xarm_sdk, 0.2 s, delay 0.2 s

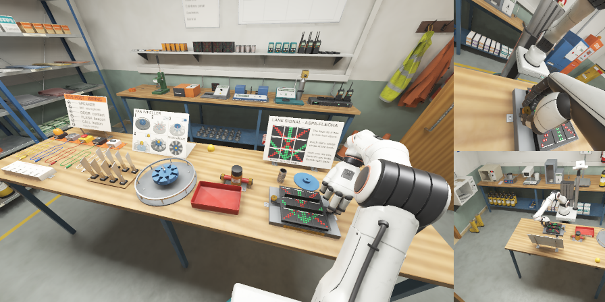R 506 -190 74, -6 1 -100, -87 50 6, 15, tips 21 48 176, 34 85 178, 9 84 177, -14 61 79, -31 59 72. Base. Camera 27 175 656, 79 18 -59, 23 -97 0
arm.set_servo_cartesian([506.4, -190.3, 74.4, 176.5, -1.0, -119.8])
arm.set_gripper_position(96)
arm.move_thumb(21.4, 47.8, 176.1)
arm.move_index(34.2, 84.5, 178.4)
arm.move_middle(9.0, 84.5, 176.8)
arm.move_ring(-14.3, 60.6, 79.4)
arm.move_little(-31.3, 59.4, 72.0)
base.move(0.0, 0.0, 0.0)

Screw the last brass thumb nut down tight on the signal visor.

arm.set_servo_cartesian([505.4, -191.4, 74.7, 176.5, -0.4, -150.4])
arm.set_gripper_position(8)
arm.move_thumb(21.6, 51.9, 175.2)
arm.move_index(33.2, 81.6, 177.4)
arm.move_middle(9.0, 82.5, 175.7)
arm.move_ring(-14.9, 60.6, 79.7)
arm.move_little(-30.6, 59.4, 72.0)
base.move(0.1, 0.1, 0.0)
